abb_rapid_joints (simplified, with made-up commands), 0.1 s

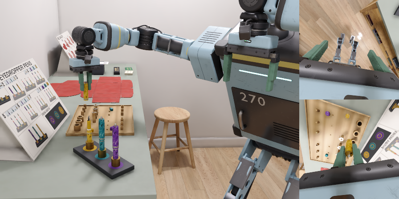R joints -3 98 37 84 96 -94 -79, 429 -615 174, 1 -1 -100, 98 -20 1, 19. L joints 149 21 -82 108 -57 98 -89, 363 41 326, 0 0 -100, 0 -100 0, 110. Torso joints 381. Base. Camera 1083 393 526, -68 -66 -32, -71 71 2
T_ROB_R: MoveAbsJ [-3.2,97.9,36.6,84.5,95.8,-94.5,-79.1], v10, fine, tool0;
T_ROB_R: g_MoveTo 19.1;
T_ROB_L: MoveAbsJ [148.6,21.1,-81.9,108.1,-57.5,98.1,-88.6], v10, fine, tool0;
T_ROB_L: g_MoveTo 110.0;
Set_torso [381.3];
Set_base [0.0,0.0,0.0];

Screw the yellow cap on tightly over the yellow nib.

T_ROB_R: MoveAbsJ [-5.8,103.9,36.9,86.5,101.3,-91.3,-97.3], v300, fine, tool0;
T_ROB_R: g_MoveTo 15.2;
T_ROB_L: MoveAbsJ [148.6,21.1,-81.9,108.1,-57.5,98.0,-88.6], v10, fine, tool0;
